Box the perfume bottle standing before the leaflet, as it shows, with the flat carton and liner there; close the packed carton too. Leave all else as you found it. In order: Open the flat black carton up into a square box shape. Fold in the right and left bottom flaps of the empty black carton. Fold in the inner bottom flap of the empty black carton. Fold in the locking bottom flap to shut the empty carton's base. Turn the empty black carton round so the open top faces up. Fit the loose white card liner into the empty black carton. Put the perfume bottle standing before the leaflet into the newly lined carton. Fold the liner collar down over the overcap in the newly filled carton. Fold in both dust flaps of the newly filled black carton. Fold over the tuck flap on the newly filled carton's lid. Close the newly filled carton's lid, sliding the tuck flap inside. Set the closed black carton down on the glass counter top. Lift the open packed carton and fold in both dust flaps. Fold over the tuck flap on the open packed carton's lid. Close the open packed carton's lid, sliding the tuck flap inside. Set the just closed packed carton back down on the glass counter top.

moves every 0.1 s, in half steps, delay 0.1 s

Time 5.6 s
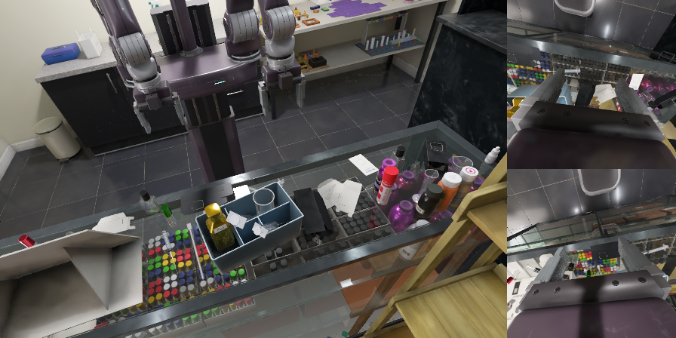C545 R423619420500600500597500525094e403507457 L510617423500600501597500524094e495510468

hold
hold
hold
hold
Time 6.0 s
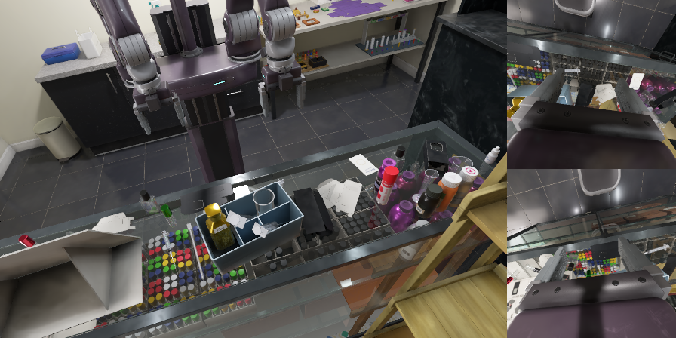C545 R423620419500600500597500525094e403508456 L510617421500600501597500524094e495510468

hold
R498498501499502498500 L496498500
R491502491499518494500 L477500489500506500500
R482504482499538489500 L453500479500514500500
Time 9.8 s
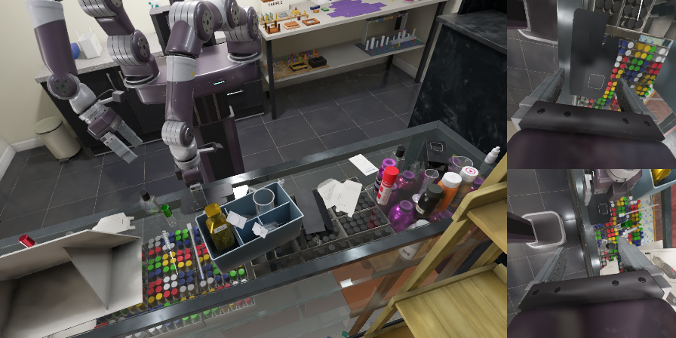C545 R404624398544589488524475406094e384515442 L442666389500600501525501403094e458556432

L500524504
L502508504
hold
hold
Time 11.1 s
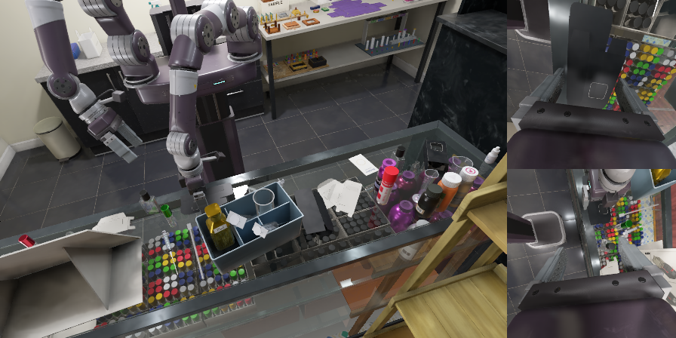C545 R404624399544589488524475406094e384515442 L442672389500600501525501403094e458561431

L501498502
hold
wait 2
L501500502497498499495
L500502500497498499491
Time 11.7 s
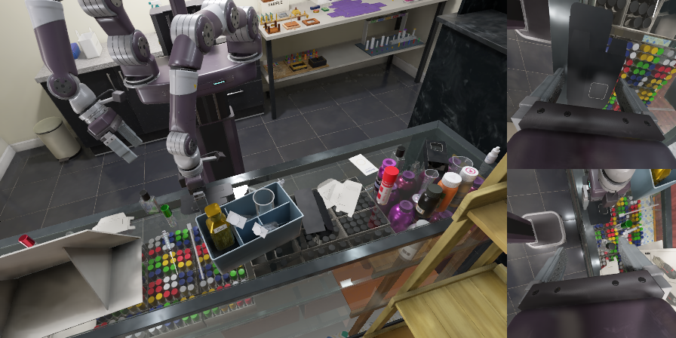C545 R404624399544589488524475406094e384515442 L442672389500600500525500403094e457560431

hold
L503504501498500501500
L503504501493500499500
L502502504489500497494
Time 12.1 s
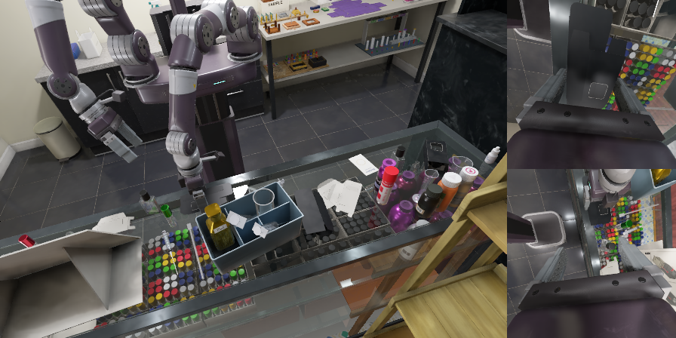C545 R404624399544589488524475406094e384515442 L442671389500600499526499403087e457560431

L501500506487500496500
L502498508484500495492
L502496508482500496500
L501496511485500497490
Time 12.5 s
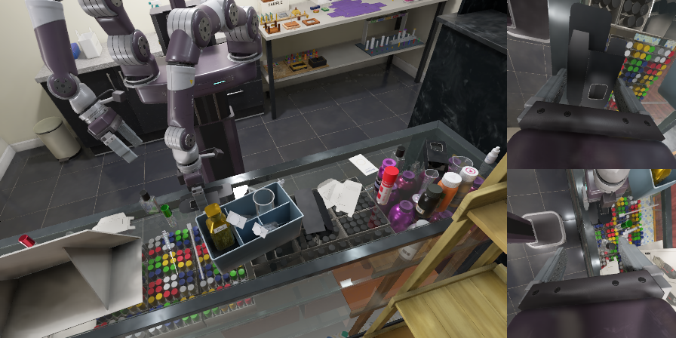C545 R404624399544589488524475406094e384515442 L442670389503599488526487404084e455556434

L500498513489500497500
L499504512495502498490
L499496507497502499500
L500488509498500501492
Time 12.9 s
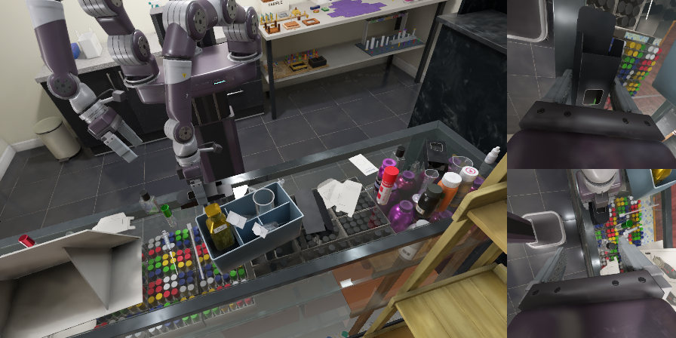C545 R404624399544589488524475406094e384515442 L441669390506598480525479405069e454553436

L500484513
L500486513503500501511
L502494508513500503500
L503506505522500504500
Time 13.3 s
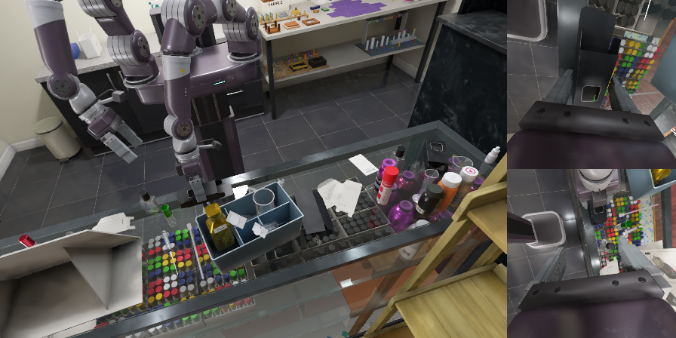C545 R404624399544589488524475406094e384515442 L441666392505598481525480405072e454551436

L500512504526500507500
L500512504527500509500
L500506504
L501500506506500504500
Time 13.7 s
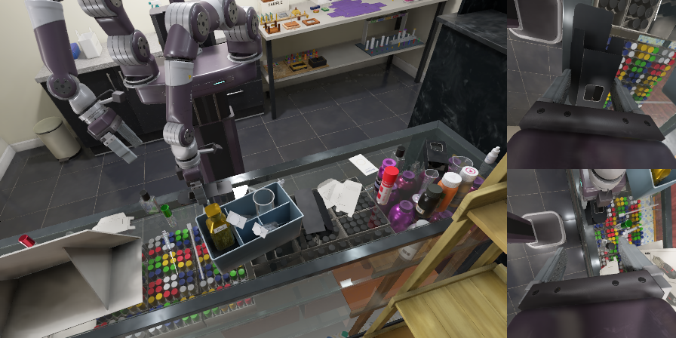C545 R404624398544589488524476406094e384515442 L441669392501600499526499403072e456556433

hold
L502496504500500500479
hold
hold
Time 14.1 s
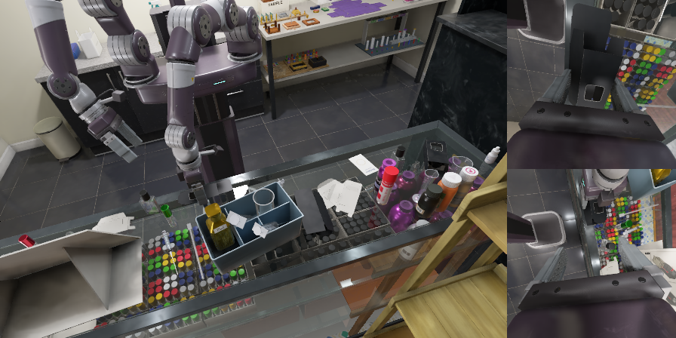C545 R404624399544589488524475406094e384515442 L441668393500600500526500403066e457555433

hold
hold
hold
L502500499500500500500
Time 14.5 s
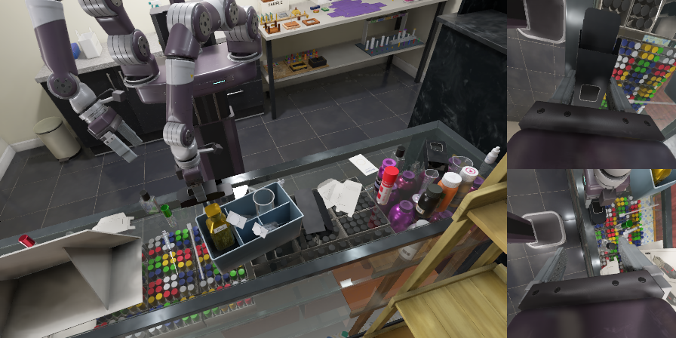C545 R404624399544589488524475406094e384515442 L440667393500600500526500403055e457555433

hold
hold
hold
hold
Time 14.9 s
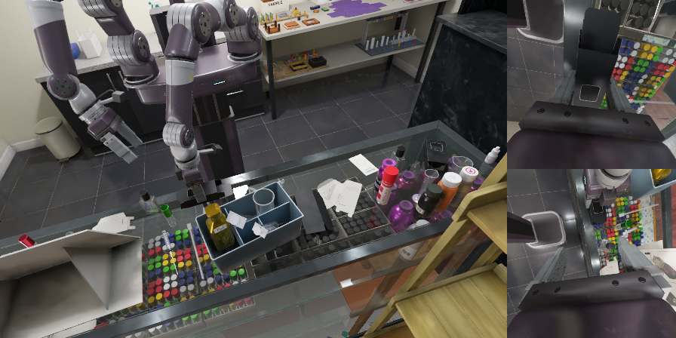C545 R404624398544589488524476406094e384515442 L440667392500600500526500403055e457555433

hold
L501498502
hold
hold
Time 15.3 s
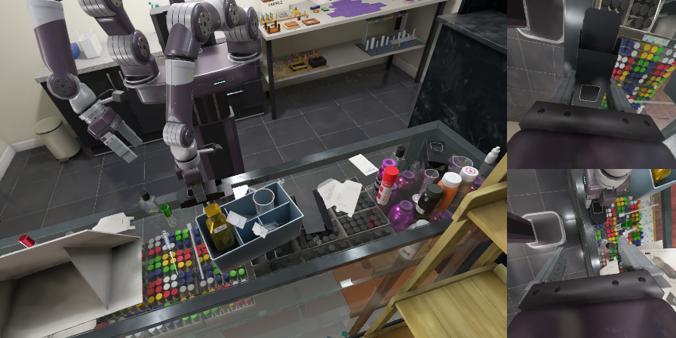C545 R404624399544589488524475406094e384515442 L440667392500600500526500403055e457555433

hold
hold
L502498504500500500510
L502498504500500500509
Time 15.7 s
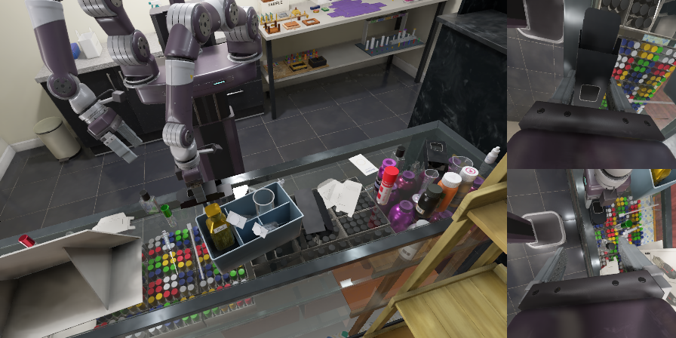C545 R404624399544589488524475406094e384515442 L440667392500600500526500403057e457555433

hold
hold
hold
hold
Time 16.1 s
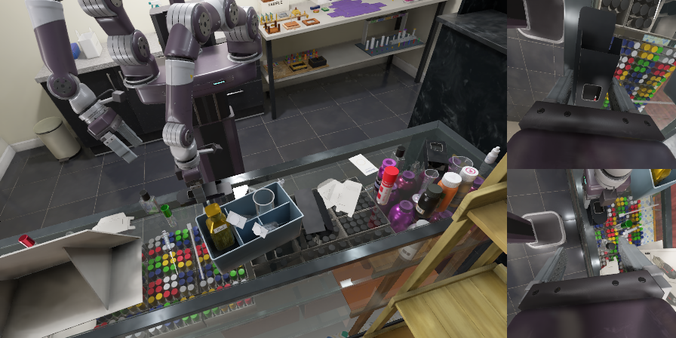C545 R404624399544589488524475406094e384515442 L440667392500600500526500403064e457555433

L502498504498500501487
hold
L502504504500500500500
hold
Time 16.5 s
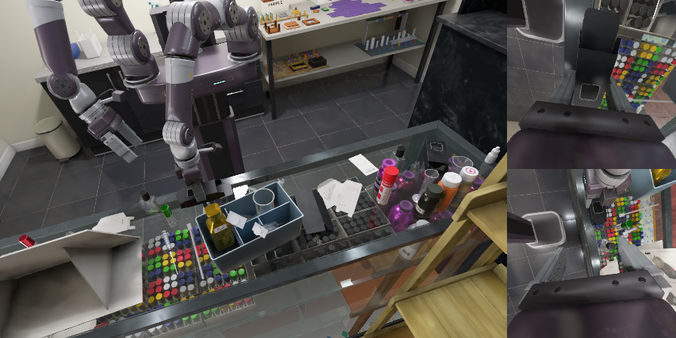C545 R404624399544589488524475406094e384515442 L440666392500600499526499403055e457554433

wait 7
L501498502500500500500
hold
hold
hold
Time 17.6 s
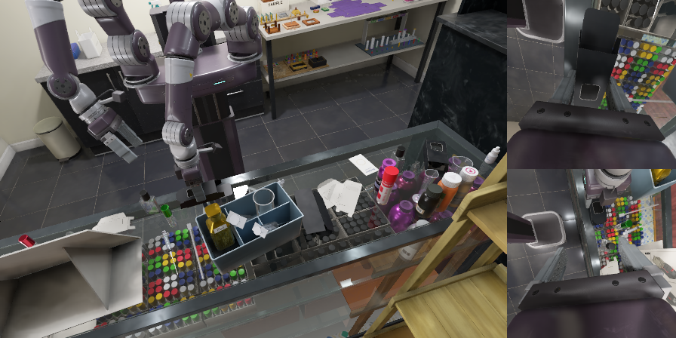C545 R404624398544589488524475406094e384515442 L440666392500600499526499403055e457554433

hold
L502498504500500500511
hold
hold
hold
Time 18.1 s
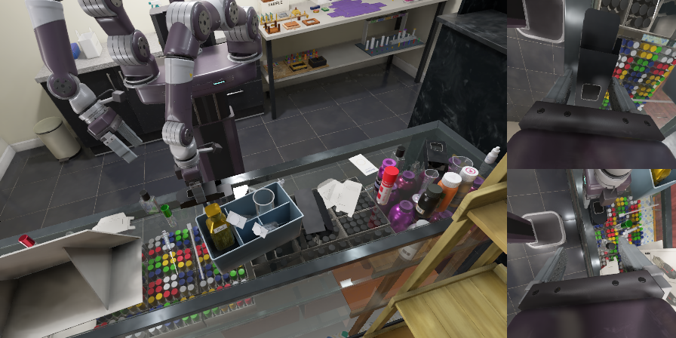C545 R404624399544589488524475406094e384515442 L440666392500600499526499403066e457554433

L502506504
L503524505
L504534507502500499500
L505524506
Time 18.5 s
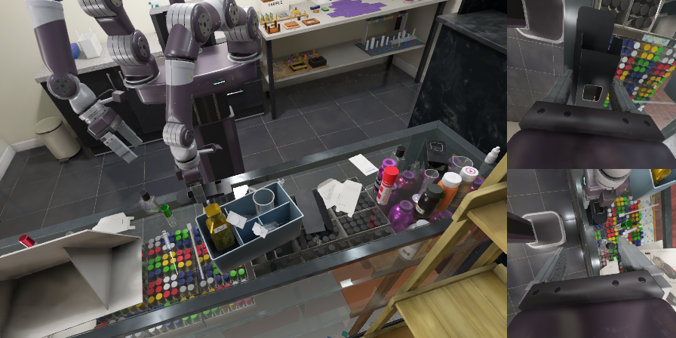C545 R404624399544589488524475406094e384515442 L440669392500600499526499403067e456557432

hold
hold
L503506501498500501500
hold
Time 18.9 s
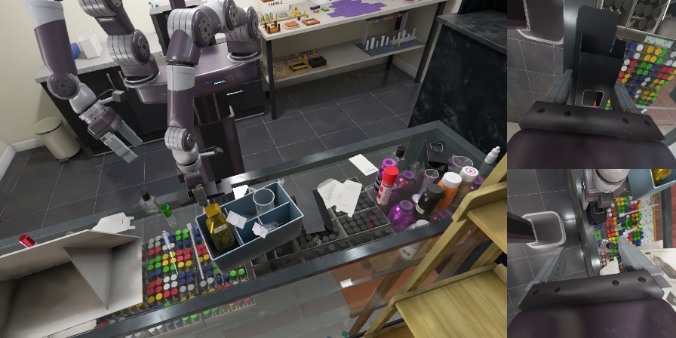C545 R404624399544589488524475406094e384515442 L441670393500600500526500403067e456558432

hold
L502498504
L502490504500500500493
L501488502
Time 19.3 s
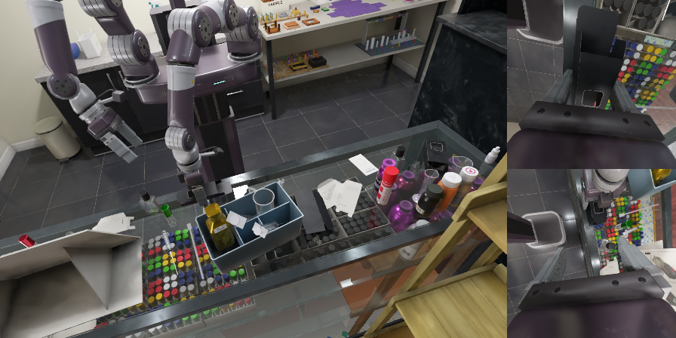C545 R404624399544589488524475406094e384515442 L441670393500600500526500403066e456557432

L502490504
hold
hold
hold
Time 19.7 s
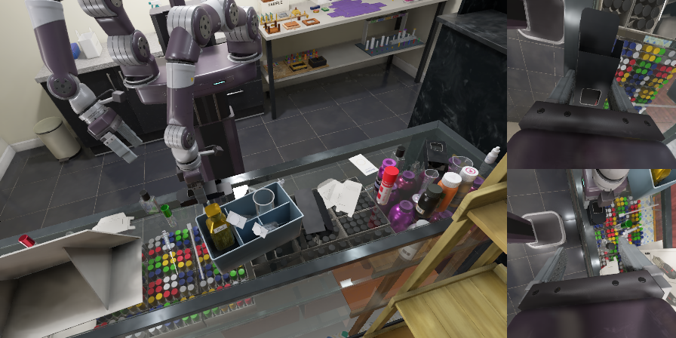C545 R404624399544589488524475406094e384515442 L441669393500600500526500403060e456556433

L501498502500500500490
hold
hold
hold
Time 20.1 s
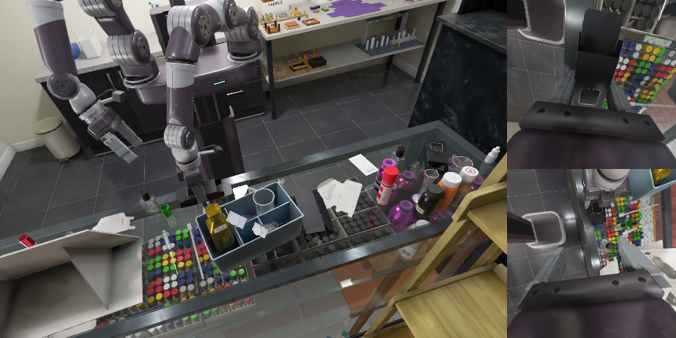C545 R404624399544589488524475406094e384515442 L441669393500600500526500403055e456556433

hold
L502498504498500501506
hold
L501498502500500500500
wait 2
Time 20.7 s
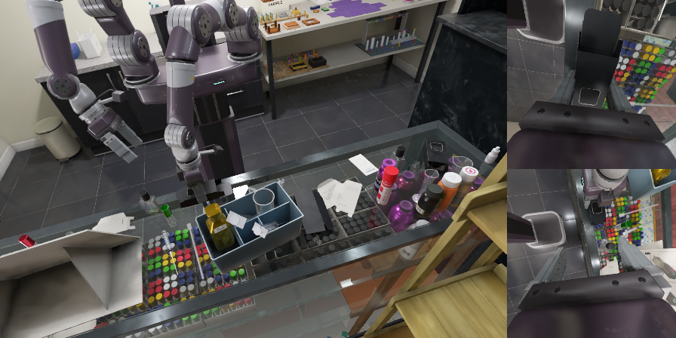C545 R404624399544589488524475406094e384515442 L441669393500600500526500403055e456556433

hold
R516484505501500497474 L504474503
R531468509503498496500 L505446504498500505500
R549452513505498493500 L509418509492502520500
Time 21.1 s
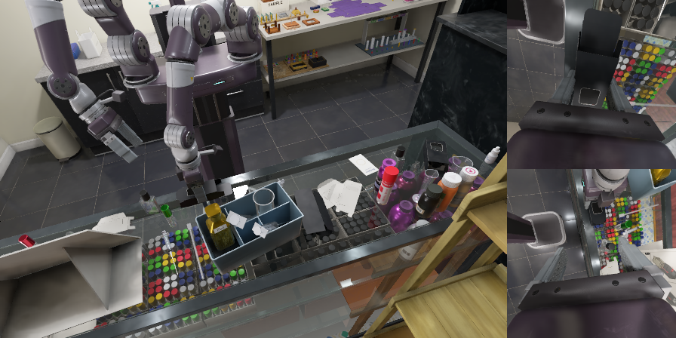C545 R406622399545588489523476406071e385513444 L441665392500600500526500403055e458552434

R565444516506496490500 L512408514486504534500
R576442517507496487500 L517408520483504545500
R582448519508496485500 L523418524480504548500
R585460517509496482500 L534428527478504549500
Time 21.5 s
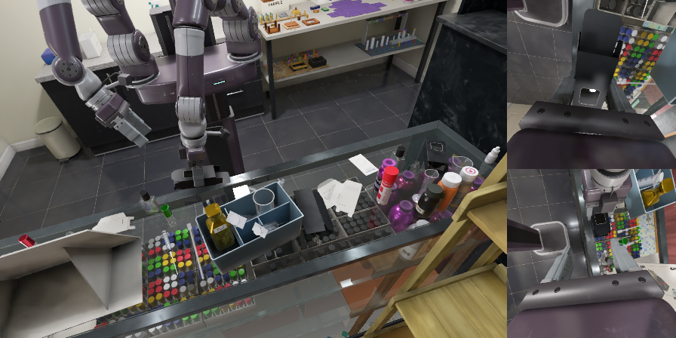C545 R419611402551586494524479405068e391509450 L443648395475596489524496403055e470534442

R587474516509494482500 L541436533478504549500
R589496515511494481500 L549442538478504549500
R584514515512494480500 L555450541477502548500
R567526513510496484500 L554462540482502539500
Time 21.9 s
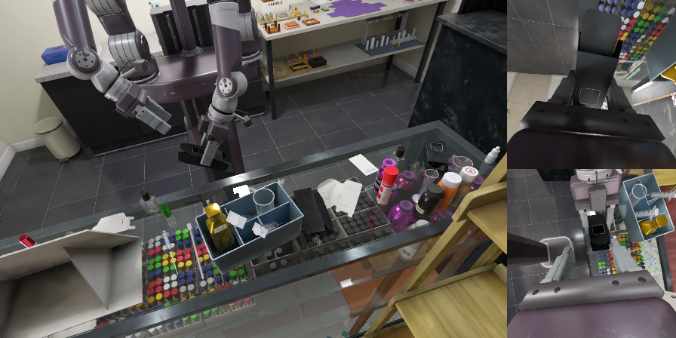C545 R437608405561579502526483405068e396511446 L452635402444579476525489404055e486529453

R547528509507496487500 L545474535485502528500
R523518506503498492500 L525486523492502515500
R506506504
L497498504
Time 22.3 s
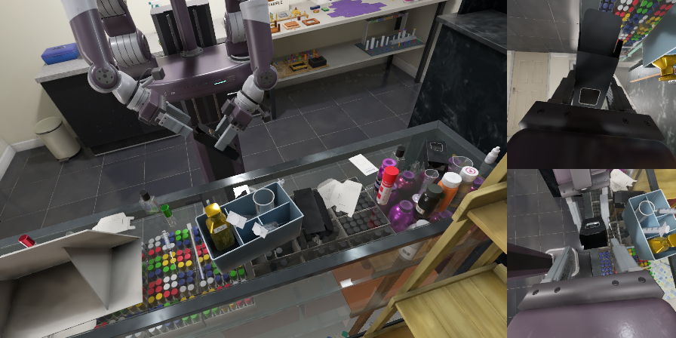C545 R446612407567574507527485405068e398514442 L460630408431566470527485405055e494530455

hold
hold
hold
L501500502
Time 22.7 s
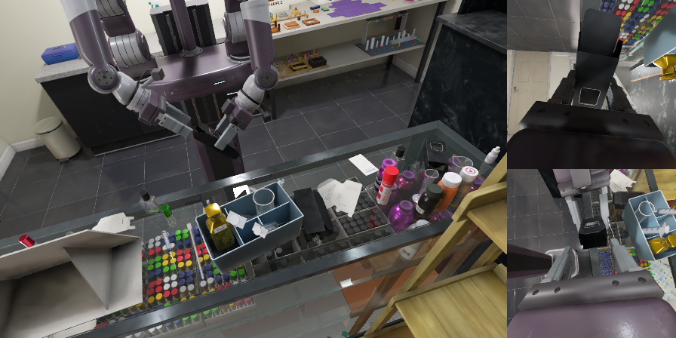C545 R445612407567574507527485405068e398514442 L459630408431566470526485405055e494530455

L499500503
hold
hold
hold
R521506501501500497500
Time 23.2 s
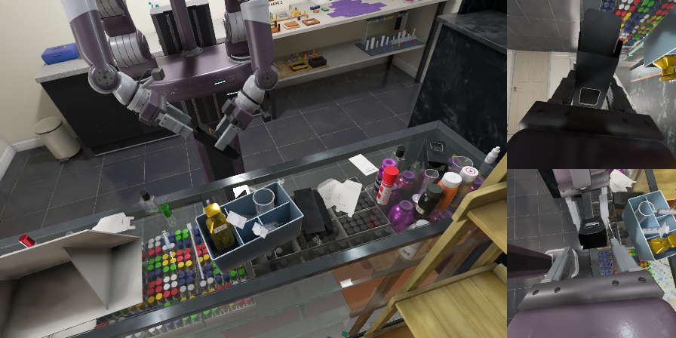C545 R445612407567574507527485405068e398514442 L459630408431566470526485405055e494530455

R538516501
R539524502501502497500 L501500502
R529524503
R513516504
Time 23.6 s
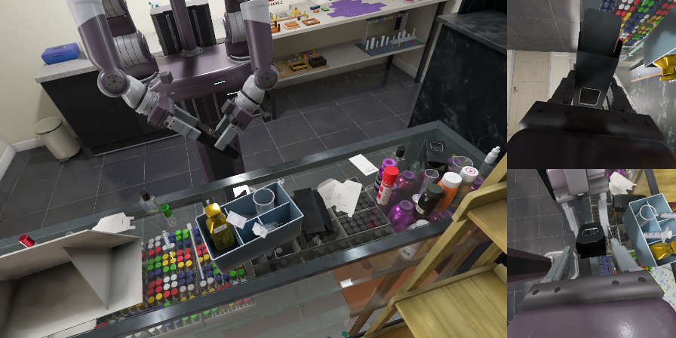C545 R452616407568573507526486404068e402518438 L459630408431566470526485405055e494530455

R504504503497500499460
R499498503499500498460
R499498503500500500467
hold
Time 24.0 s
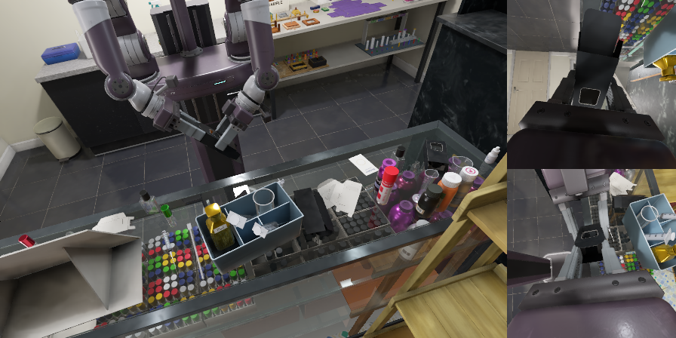C545 R453618407569572507526485404028e403518438 L459630408431566470526485405055e494530455

hold
hold
hold
R502502504
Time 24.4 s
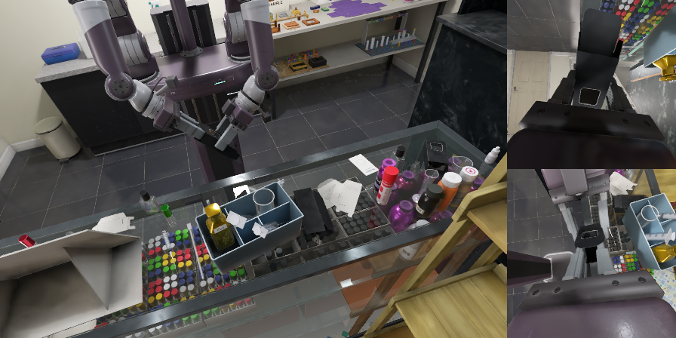C545 R453618406568573507526485404022e403518438 L459630408431566470526485405055e494530455

R506506504
R506506504
R502502504
R494492501
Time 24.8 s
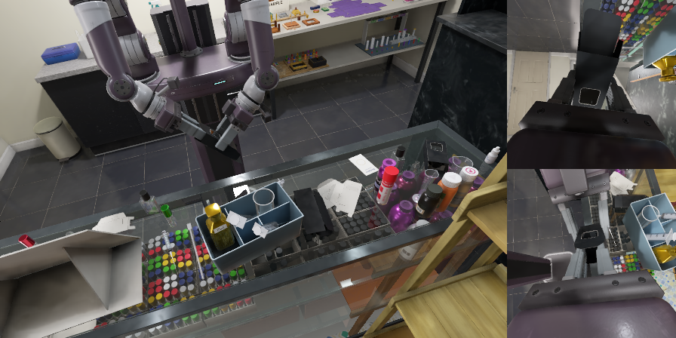C545 R454619407568573507525485404022e403519437 L460631408431566470527485405055e494530455

R482480500
R470468499
R463462499502502499540 L499498503503498501500
R475468490514514502540 L499498503513486507500
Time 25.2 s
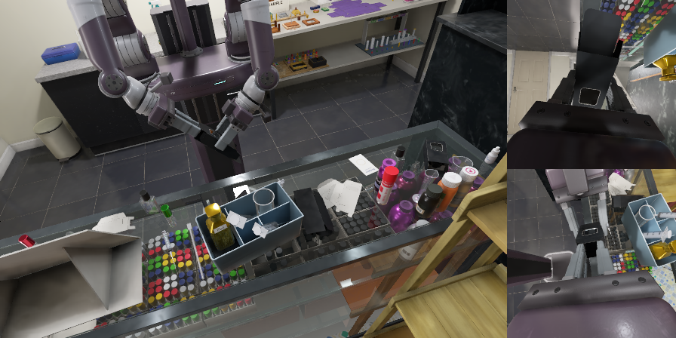C545 R448613406569572507525485404040e399515440 L459630408431566471527486405055e494530455

R490480480529528503528 L499498503526474511500
R505490466544546507500 L501500502541460519500
R513498455556558508500 L500500500553450525500
R520506447561564509500 L501500502558444526500
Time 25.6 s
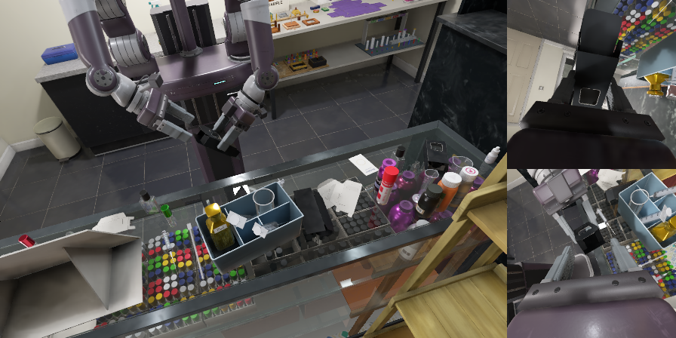C545 R448611399568573508496515401068e399516437 L459631408431566470551516416055e494530454

R528512445561568509500 L499498503558442526500
R535518446561568509500 L499498503558442526500
R541526452559568510500 L499498503557444527500
R545536457559568510500 L499498503557444527500
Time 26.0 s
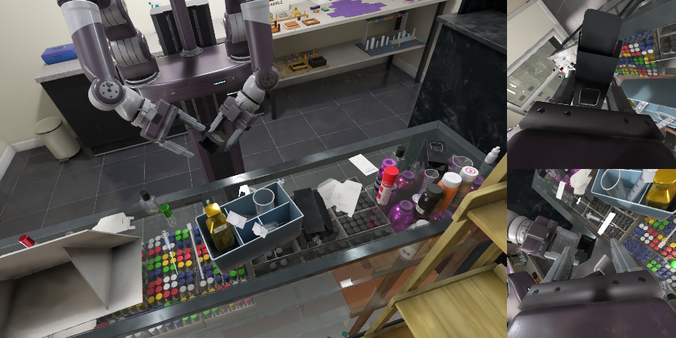C545 R455615388566574510452552430068e404522428 L459630408431566469572555458055e494529453

R550542466556564509500 L499498503557444527500
R545542479539548507500 L501498502548452523500
R538536492521528502500 L499498503536466518500
R522520500507512501500 L499498503521482510500
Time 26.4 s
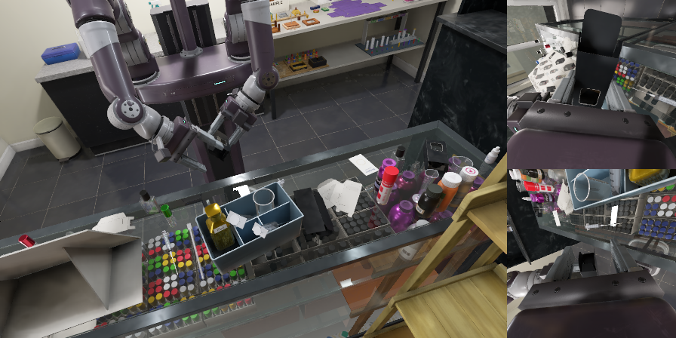C545 R465623382565575510431565468068e410531422 L460630407431565468568573505055e495528452

hold
L499498503500498500500
L499498503
hold
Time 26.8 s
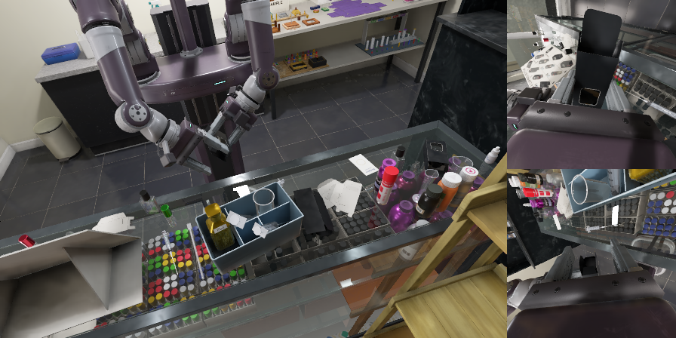C545 R466624383565575510430565470068e411531421 L459630408431565468566574510055e495528452

hold
hold
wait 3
R498498501500500500460
R498498501500500500460
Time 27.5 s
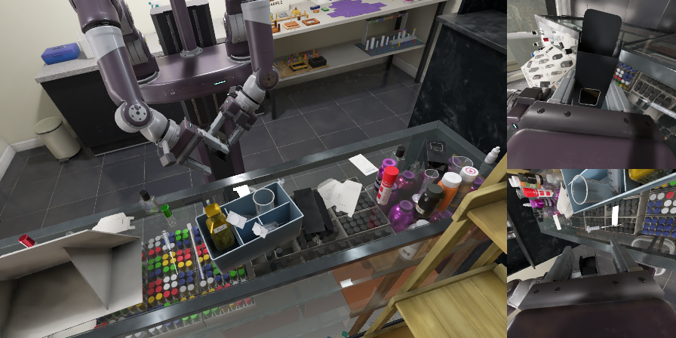C545 R466624382565575510430565470056e411531421 L459630408431565468566574509055e495528452

R499498503500500500460
R499498503500500500486
hold
hold
